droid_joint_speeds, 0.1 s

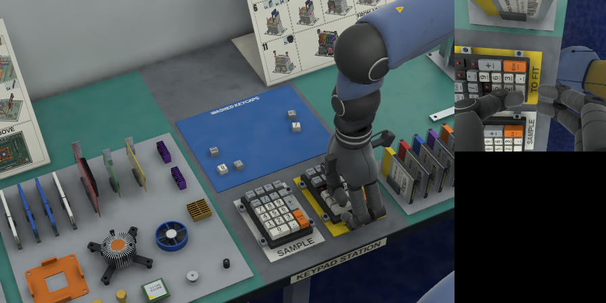R joints 105 22 -109 125 -71 7 4, 556 -9 889, -5 -1 -100, -99 -12 5, 19, tips 0 -21 158, 15 20 160, -15 20 161. Torso joints 654. Camera -237 438 1964, 67 -19 -72, -31 -95 -3

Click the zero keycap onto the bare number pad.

[0.20, -0.12, -0.14, -0.07, 0.14, 0.02, -0.01, 0.88, 0.000, 0.000, 0.000, 0.000, 0.000, 0.000, 0.000, 0.000, 0.000, 0.007]
